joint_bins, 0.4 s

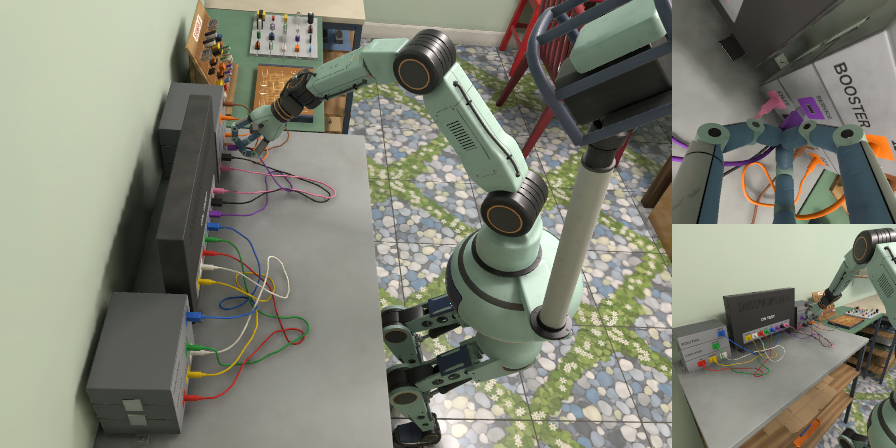R joints 34 31 92 -107 -30 150, 594 -292 92, 68 3 -74, 36 -89 29, 1, tips 0 -10 133, 5 2 131, -8 5 133. Torso joints 171. Base. Camera 481 931 1123, -9 -68 -73, -100 4 9

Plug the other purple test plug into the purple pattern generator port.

126 131 125 135 136 134 0 128 128 128 128 128 128 128 128 128 128 128 128 128
